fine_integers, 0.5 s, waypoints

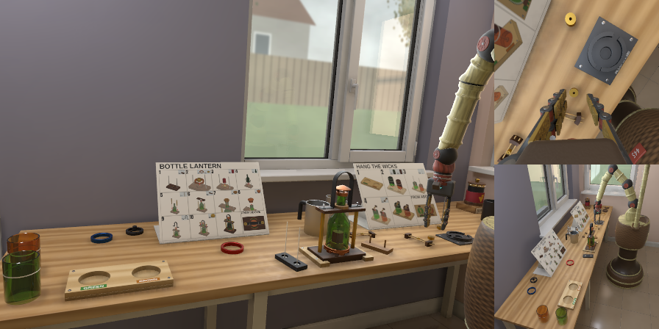R 464 -80 73, 0 -1 -100, -85 -53 0, 44. Base. Camera -541 1095 486, 93 -33 -16, -33 -94 6
46407,-7966,7281,27458,-15201,113,4386,0,0,0

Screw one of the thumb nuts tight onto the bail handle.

46834,-7425,6646,27464,-15201,108,4386,-2,7,0
